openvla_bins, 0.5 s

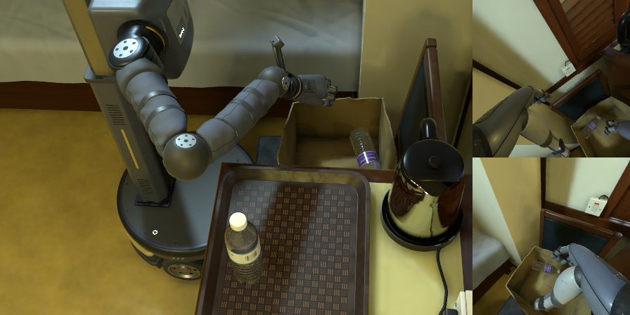R 186 -173 1667, -1 11 99, 100 -8 2, 87, tips 15 -5 124, 21 97 125, 4 98 125, -13 98 122, -27 98 106. L 255 -391 1482, 11 58 81, -99 -4 17, 96, tips 15 12 123, 21 -106 124, 4 -106 125, -13 -107 122, -28 -104 102. Camera 2189, -11 -58 -81

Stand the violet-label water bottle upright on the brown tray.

185 97 208 108 142 106 233 128 128 128 128 128 128 128 128 128 128 128 128 128 128 128 128 128 128 128 128 128 255 128 128 128 128 128 128 128 128 128 128 128 128 128 128 128
